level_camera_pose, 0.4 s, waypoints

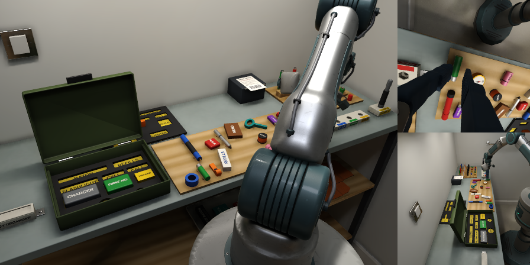R 395 653 958, -18 98 -9, -88 -20 -42, 24. Base. Camera 1572, 1 57 82, 100 -2 0
R599663489482598491412480458024 B500500500

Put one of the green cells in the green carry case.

R599671490482598491412480457024
